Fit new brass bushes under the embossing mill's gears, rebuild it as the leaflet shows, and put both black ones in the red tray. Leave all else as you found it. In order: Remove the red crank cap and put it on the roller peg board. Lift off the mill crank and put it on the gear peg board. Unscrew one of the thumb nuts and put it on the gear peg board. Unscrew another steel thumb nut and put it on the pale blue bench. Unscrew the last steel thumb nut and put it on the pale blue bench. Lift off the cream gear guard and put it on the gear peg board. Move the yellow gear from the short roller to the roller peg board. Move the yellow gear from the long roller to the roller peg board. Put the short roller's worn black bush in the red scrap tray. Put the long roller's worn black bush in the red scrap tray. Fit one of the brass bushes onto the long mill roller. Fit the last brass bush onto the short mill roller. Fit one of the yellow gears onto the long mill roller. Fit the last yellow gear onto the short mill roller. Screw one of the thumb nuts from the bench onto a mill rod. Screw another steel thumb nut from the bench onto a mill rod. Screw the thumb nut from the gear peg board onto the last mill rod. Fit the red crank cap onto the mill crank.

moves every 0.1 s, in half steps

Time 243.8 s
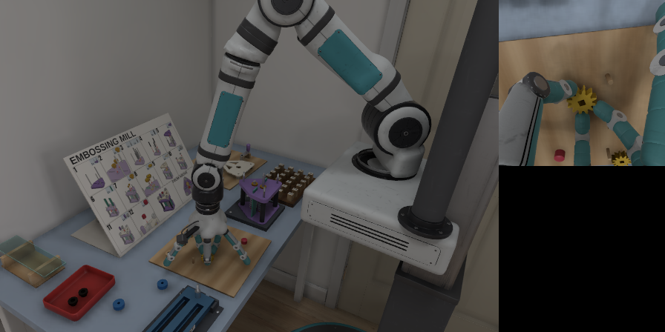C528 R478666434500600500492500600027t500478646i601467639m512518646r488518646l399467638e515509435

R509424510500504500500i494502504l507502504
R513416519500506500500i493502504l507502504
R519416528500508498500i493502504r503492496l507502504
R526424539500508498500l506502503
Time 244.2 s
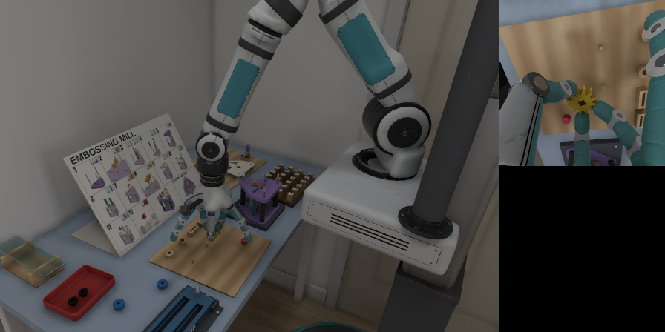C528 R481648439500600500497500600027t500478646i593469643m512518646r487518646l407470643e528497437

R533430549500506500500i495502502l505502503
R540438562500508500500
R547444571500510500500
R553454580501510498500
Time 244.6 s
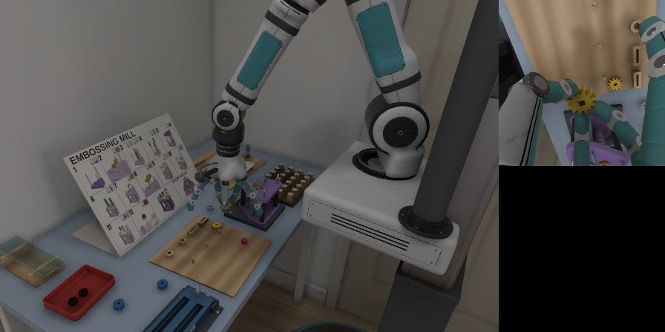C528 R490635453499600499504501600027t500478646i589471645m512518646r487518646l411471645e544488442

R557462587501510498500
R558470593500510500500
R561476596502510500500
R564482598502510500500m497492497
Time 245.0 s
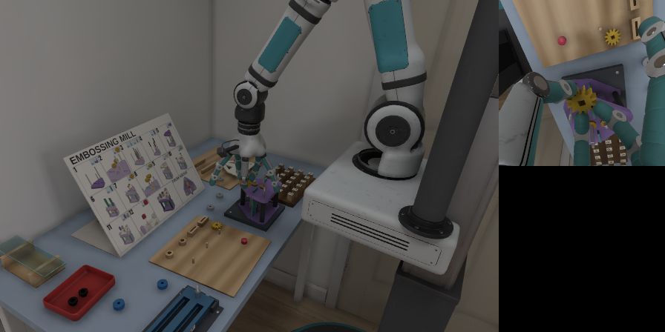C528 R503629473499600499511501599027t500478646i589471645m512518646r487518646l411471645e556484447

R561486596502508500500
R557492589501506498500
R550496576501506498500
R534500555
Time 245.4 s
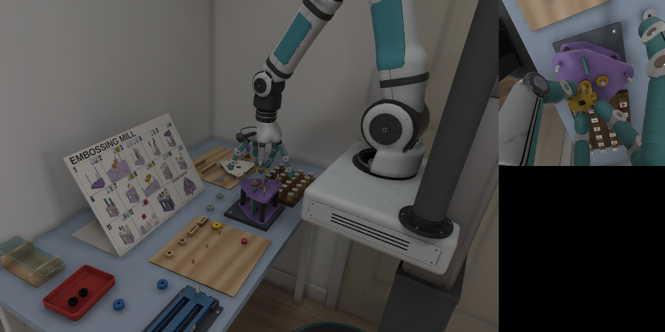C528 R513627489499600499516501599027t500478646i589471645m513517646r487518646l411471645e561483451

R521500534502502500500
R510500516
Rr502491497
hold
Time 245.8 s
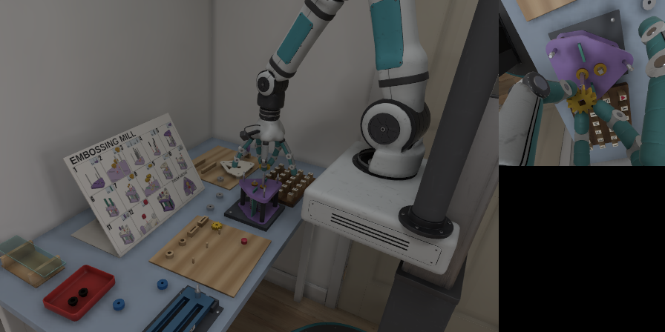C528 R516627494500600500517500599027t500478646i589471645m513517646r487517646l411471645e561483453

hold
R500500500
R500506500500502500500
R502510501500504500500
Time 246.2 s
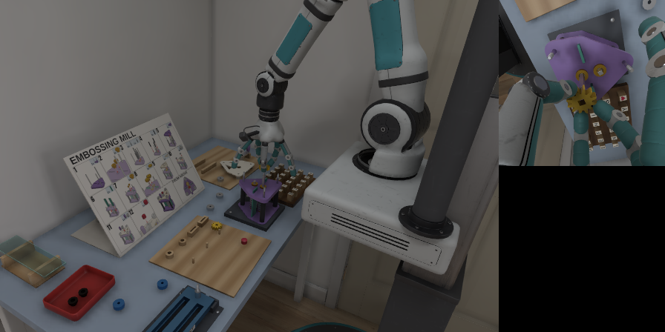C528 R516628494500600500518500598027t500478646i589471645m513517646r486517647l411471645e561484453

R502510501500504500500r504492496
R502508500500504500500
R502508500
R502510500
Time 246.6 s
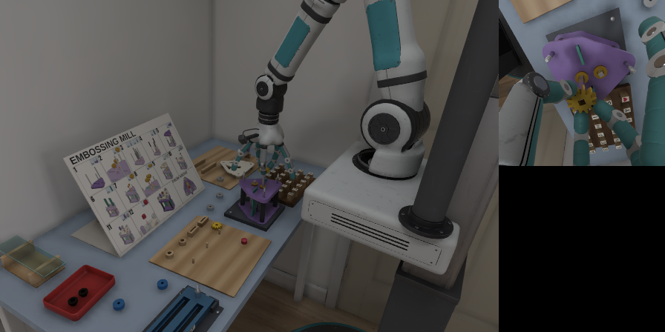C528 R516631494500600500520500598027t500478646i589471645m513517646r487517647l411471645e559484455

R502510500
R502510500
R502508501
R502508501
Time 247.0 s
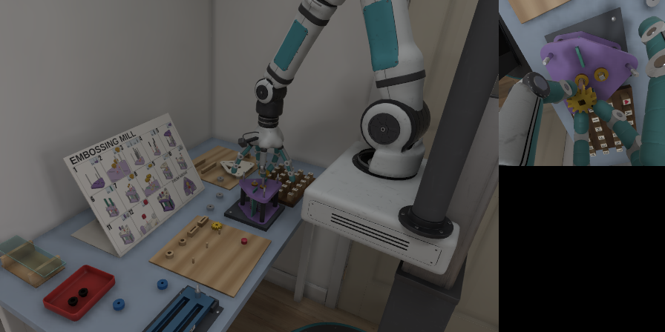C528 R516633494500600500520500598027t500478646i589471645m513517646r487517647l411471645e557485456

R502506500
R502504500
R502504500
R502506500
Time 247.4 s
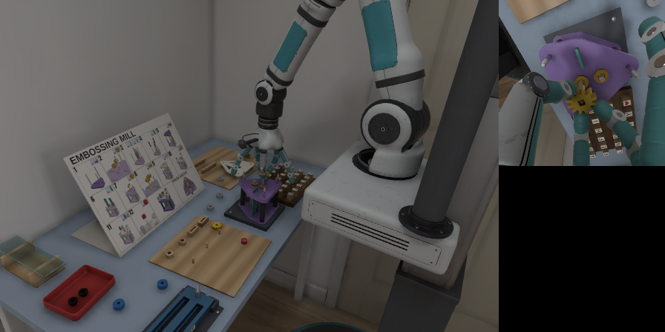C528 R516634494500600500520500598027t500478646i589471645m513517646r487517646l411471645e557486457

R502508500
R502498500
hold
hold
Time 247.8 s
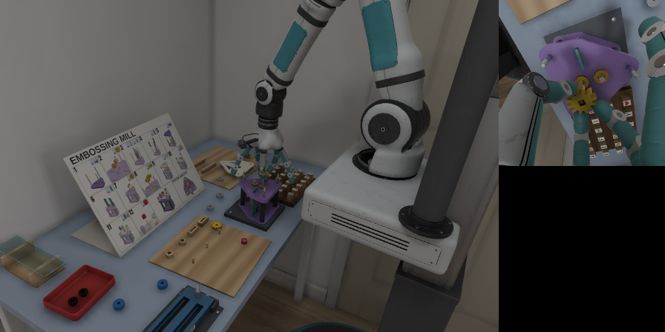C528 R515634494500600500520500598027t500478646i589471645m513517646r487517646l411471645e557486457

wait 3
R502500501
R502502501
R502506500
R502508500
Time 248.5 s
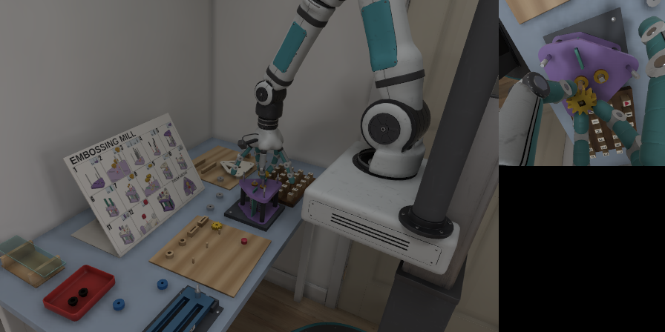C528 R515634494500600500520500598027t500478646i589471645m512517646r487517646l411471645e556486457

R502498500
hold
hold
hold
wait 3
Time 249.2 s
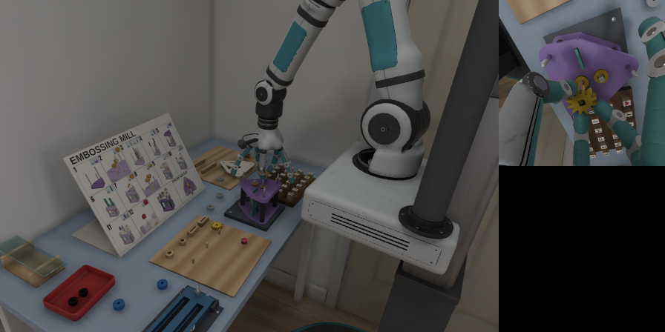C528 R515634494500600500520500598027t500478646i589471645m513517646r487517646l411471645e556486457

R502502500500496500500
R502502500500490500500
R502502500500488500500
R502502500500490500500
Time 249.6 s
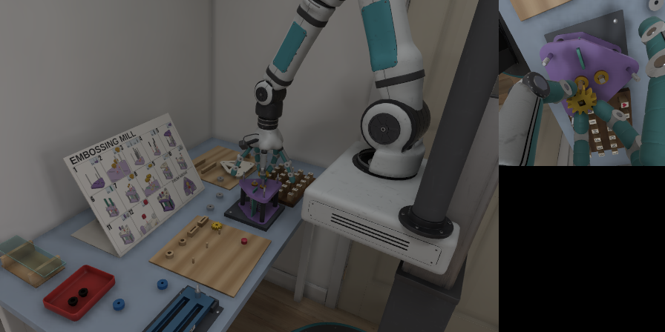C528 R515634494500600500514500599027t500478646i589471645m513517646r487517646l411471645e556486457

R504502499500496500500
R504502499500504500500
R504502499500510500500
R504502501500514500500
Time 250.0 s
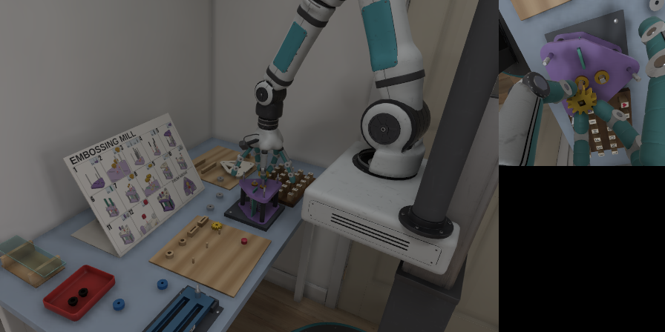C528 R516634494500600500516500599027t500478646i589471645m513517646r487517646l411471645e556486457

R504502501500516500500
R502502501498516500500
R502502501498512500500
R502502501500508500500
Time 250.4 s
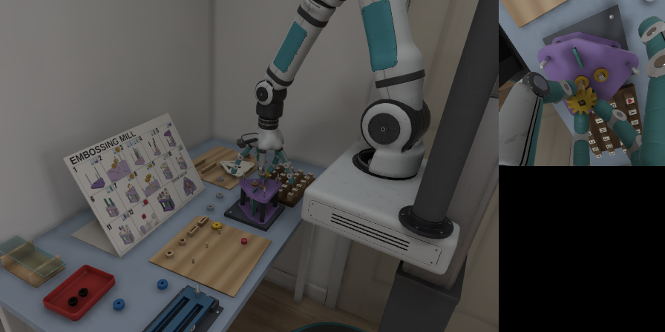C528 R516634494500600500526500596027t500478646i589471645m513517646r487517646l411471645e557486457

hold
R500502500500498500500
R500504500500490500500
R502502500500486500500
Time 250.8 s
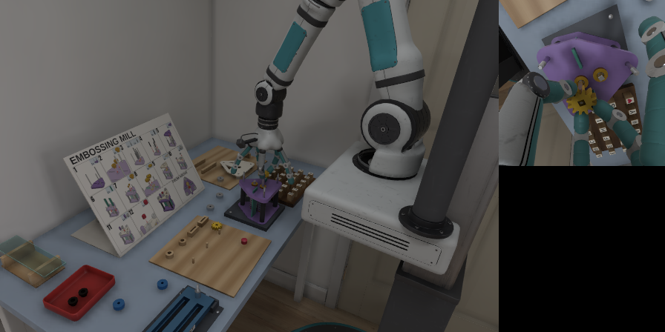C528 R515634494500600500526500596027t500478646i589471645m513517646r487517646l411471645e556486457

R504502499500490500500
hold
R502502500
hold
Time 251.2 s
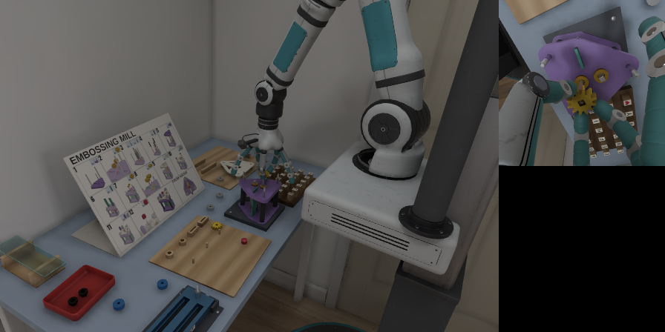C528 R516634494500600500521500598027t500478646i589471645m513517646r487517646l411471645e556486457

R502498500
R502492500
R502486500
R502480501
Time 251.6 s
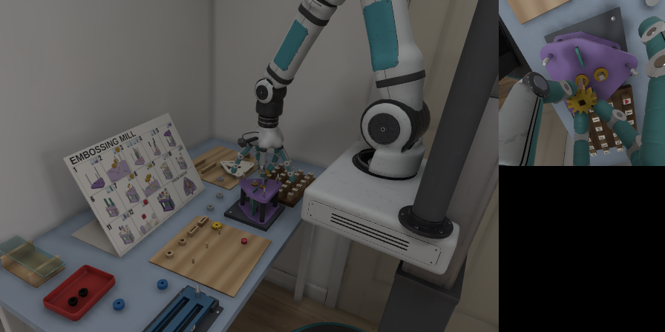C528 R516632494500600500521500598027t500478646i589471645m513517646r487517646l411471645e557485456

R502478501
R502484500
hold
hold
